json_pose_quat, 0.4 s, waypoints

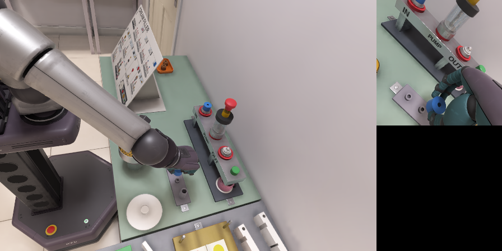R 436 -305 895, 0 0 -100, 98 20 0, 23, tips 15 27 124, 24 64 125, 6 66 125, -10 40 58, -21 41 52. Base. Camera 258 -582 1476, 34 56 -75, 93 -31 19
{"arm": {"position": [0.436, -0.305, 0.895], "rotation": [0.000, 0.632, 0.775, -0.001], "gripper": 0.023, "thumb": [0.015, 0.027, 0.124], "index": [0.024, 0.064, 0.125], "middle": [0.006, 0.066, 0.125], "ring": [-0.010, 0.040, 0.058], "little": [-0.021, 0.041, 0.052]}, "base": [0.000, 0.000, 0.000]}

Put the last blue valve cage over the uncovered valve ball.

{"arm": {"position": [0.533, -0.295, 0.959], "rotation": [-0.001, 0.610, 0.793, -0.001], "gripper": 0.007, "thumb": [0.016, 0.039, 0.121], "index": [0.023, 0.059, 0.124], "middle": [0.006, 0.060, 0.123], "ring": [-0.010, 0.042, 0.056], "little": [-0.021, 0.042, 0.051]}, "base": [0.000, -0.001, 0.000]}
